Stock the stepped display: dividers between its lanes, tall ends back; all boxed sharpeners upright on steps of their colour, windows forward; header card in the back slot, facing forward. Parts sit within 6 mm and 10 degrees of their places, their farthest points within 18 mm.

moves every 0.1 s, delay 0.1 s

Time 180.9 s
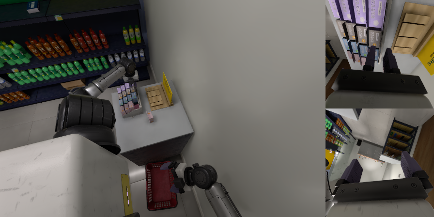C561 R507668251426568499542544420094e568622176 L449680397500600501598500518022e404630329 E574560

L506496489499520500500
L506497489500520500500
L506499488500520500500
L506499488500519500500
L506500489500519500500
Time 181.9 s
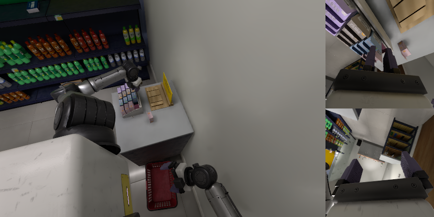C561 R507668251426568499542544420094e568622176 L456678385500600501585500448022e396622329 E574560

L506502489500520500500
L506502488500519500500
L506502488500519500500
L506503489500519500500
L506503489500520500500
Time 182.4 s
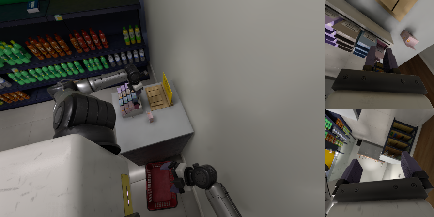C561 R507668251426568499542544420094e568622176 L459679379500600500564500423022e395618331 E574560

L506503489500520500500
L506503489500520499500e500503497
L506503489500519500500e500507494
L506504488499519500500e501502499
L507503489500519500500
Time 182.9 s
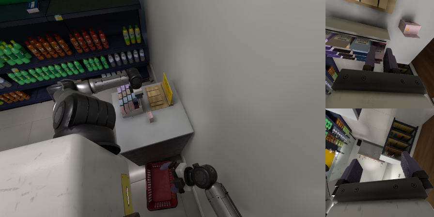C561 R507668251426568499542544420094e568622176 L462681372500600500529500404022e394618330 E574560

L506503489500520500500
L506504488500520500500
L506504488500519500500
L506504489500519500500e501502500
L506504489500520500500e502509495
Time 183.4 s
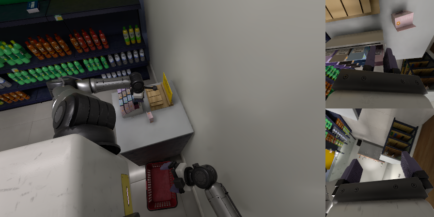C561 R507669251426568499542544420094e568622176 L466683366500600500493500400022e394615333 E574560

L506505488500520500500e502505498
L506505489500519500500
L506505490500519500500
L506505489500520500500
L506506488499519500500
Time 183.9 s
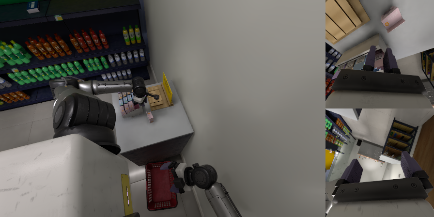C561 R507668251426568499542544420094e568622176 L469685361500600500461500408022e395616334 E574560

L506506488499519500500
L506506489500520500500
L506507489500520500500
L506508489500519500500
L507508489500519500500
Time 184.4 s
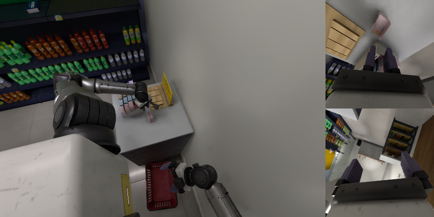C561 R507668251426568499542544420094e568622176 L472689354500600500428500431022e398612339 E574560

L506509489500518500500
L505509491500516500500
L504509492500513500500
L503509495500509500500
L501508497500505500500
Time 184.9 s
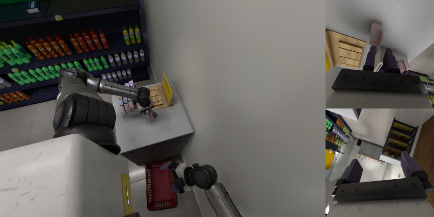C561 R507668251426568499542544420094e568622176 L475694350500600500412500453022e402611343 E574560

hold
L500501500
hold
hold
L501507499
L501514499500501499497
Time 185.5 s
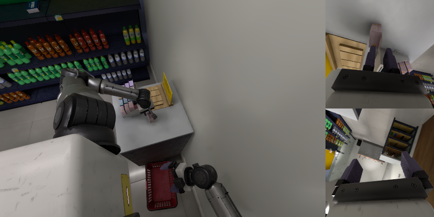C561 R507668251426568499542544420094e568622176 L475696349500600500410500457022e403612344 E574560

L500520499e503514493
L499522500500500500500
L500518500
L501511500500500500497
hold
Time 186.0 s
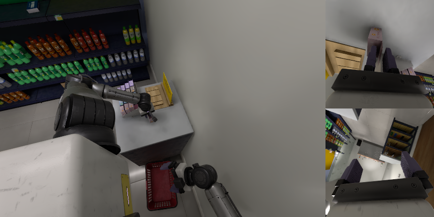C561 R507668251426568499542544420094e568622176 L475706349500600500409500458016e405618341 E574560

L499501500500500500497
hold
L500500500500500500497
hold
L500500500500500500497
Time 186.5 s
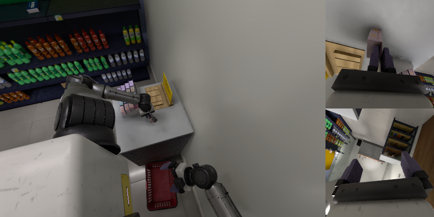C561 R507668251426568499542544420094e568622176 L475706349500600500409500458010e405619341 E574560

hold
L500500500500500500497
L500498500
L500490500
L500479501500498500500
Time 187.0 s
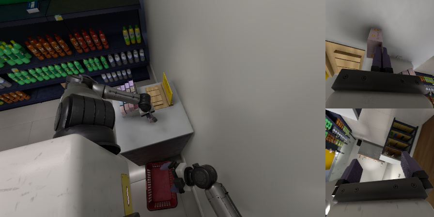C561 R507668251426568499542544420094e568622176 L475706349500600500409500458001e405619341 E574560

L499467502500493500500
L497460503500488500500e486482500
L496462504500483500500e485488494
L496470504500481500500e487495491
L496477505499480500500e489500490
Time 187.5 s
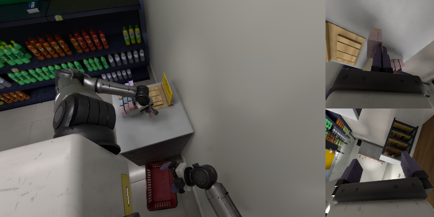C561 R507668251426568499542544420094e568622176 L474688350500600500419501441001e400611342 E574560

L496481505500480500500e490510483
L496483505500480500500e491518478
L496485504500480500500e493515481
L496486505500481500500e496510487
L496487506500481500500
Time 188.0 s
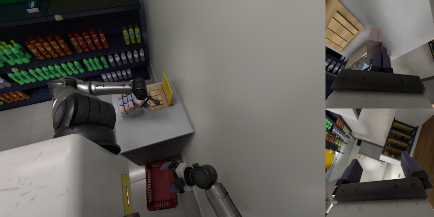C561 R507668251426568499542544420094e568622176 L472678353501600500446500416001e394615333 E574560

L496489505500481500500
L496490504500481501500
L496490505500480501500
L496490505500480500500
L496491505500481500500
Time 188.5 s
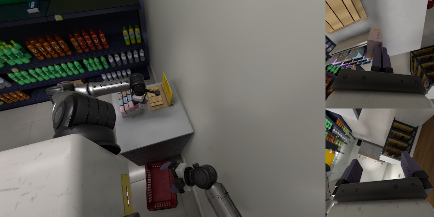C561 R507668251426568499542544420094e568622176 L470672355500600500480500402001e393619328 E574560

L496492505500481500500
L496492505500480500500
L496492504500480500500
L496492505500481500500
L496493505500481500500
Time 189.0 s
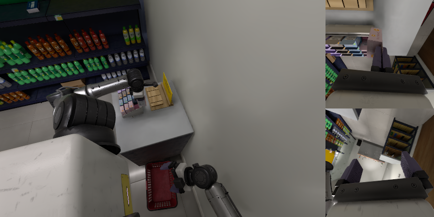C561 R507668251426568499542544420094e568622176 L468668358500600500512500401001e393623324 E574560

L496494505500481500500e500502498
L496494505500481500500e500501498
L496494506500481500500
L496495505500480500500
L496495504500480500500
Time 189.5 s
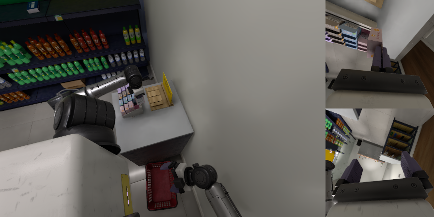C560 R499665253426568499542544420094e560619177 L458662362500600500546500411001e386622324 E574560

L496495505500481500500
L496496505500481500500
L496496505500481500500e501502499
L496496505500480501500
L495496505500480501500e498496503
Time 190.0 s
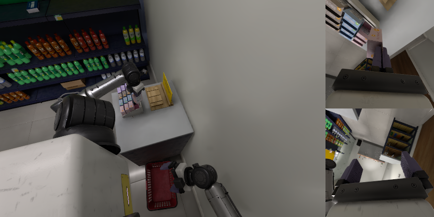C561 R507668251426568499542544420094e568622176 L463662363500600500577500436001e395629319 E574560

L496496505500481500500e495492504
L496497505500481500500e498496502
L496497505500481500500
L497498504500481500500e500500500
L496498505500480500500e496494503
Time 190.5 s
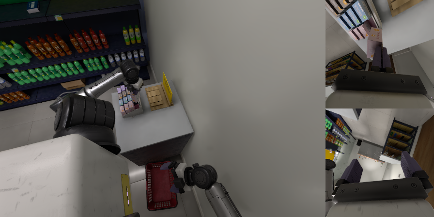C561 R507668251426568499542544420094e568622176 L461660366500600500595500468001e395628320 E574560

L495498506501480500500e498498500
L496499505501481500500e502505497
L497501504500481500500e500501499
L496501505500481500500e497495502
L495501505500482500500e499498500
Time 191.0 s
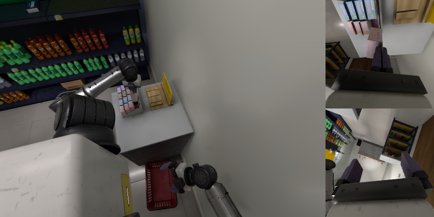C561 R507668251426568499542544420094e568622176 L459660368500600500600500504001e394628320 E574560

L497503504500484500500e502504497
L498505503500487500500
L498506502500491500500
L499506501500495500500
L500504500
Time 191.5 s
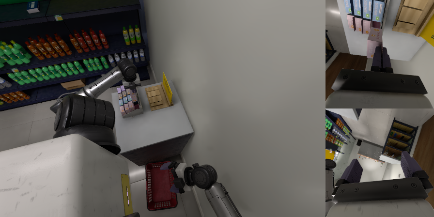C560 R499665253426568499542544420094e559619177 L450659372500600500596500527001e387626321 E574560

hold
hold
L499507500
L498515500
L499525499
L500533499
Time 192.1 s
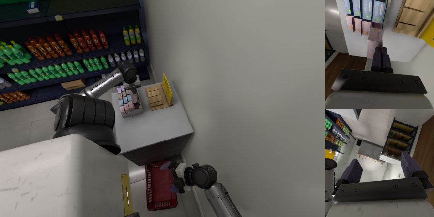C560 R499665253426568499542544420094e559619177 L450662372500600500596500528001e388627319 E574560

L500537500
L499536500
L500532500
L500527500
L500520500
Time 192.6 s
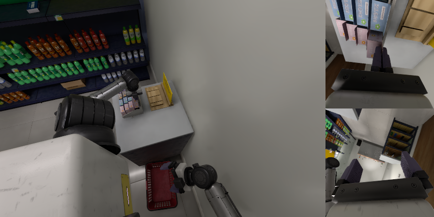C560 R499665253426568499542544420094e559619177 L449681372500600500596500528001e390632315 E574560

L500514500
L500509500
L500506500500500500521
L500503500
L500501500
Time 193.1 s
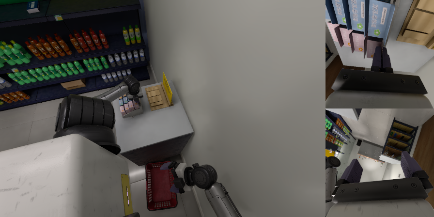C560 R499665253426568499542544420094e559619177 L449689371500600500596500528001e392634314 E574560

hold
hold
hold
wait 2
L500491500
L501481501
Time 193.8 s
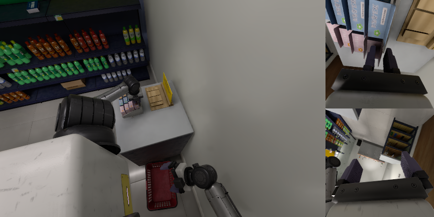C560 R499665253426568499542544420094e559619177 L449689371500600500596500528022e392634314 E574560

L506470505
L514466511e503492520
L527474520
L538486528
L545495532
